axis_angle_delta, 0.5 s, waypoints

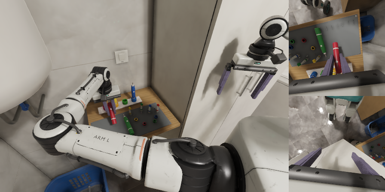R 441 7 270, 0 0 -100, 0 100 0, 128. L 387 591 83, 8 1 -100, -53 85 -3, 24. Base. Camera -83 301 631, 75 16 -64, 21 -98 0

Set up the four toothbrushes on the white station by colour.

right position: 0.0 0.0 0.0; rotation: -0.07 -1.00 -0.01 0.1
left position: 5.2 5.6 3.1; rotation: 0.51 -0.85 -0.07 33.4; gripper: 0.1
base: 0.0 0.0 0.0
